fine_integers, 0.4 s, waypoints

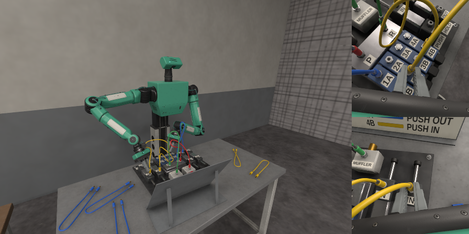R 513 -424 95, 59 20 -78, 31 -95 -1, 13. L 375 -189 98, 25 -58 -78, -92 -40 1, 13. Base. Camera 1347 -788 706, -79 53 -29, 56 83 1
51266,-42434,9489,-28319,-4459,-9903,1251,37466,-18887,9757,22214,-14518,7851,1265,0,0,0

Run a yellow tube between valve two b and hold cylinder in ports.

51230,-42372,8627,-28326,-4457,-9895,48,37476,-18857,8768,22213,-14509,7864,0,-7,21,4
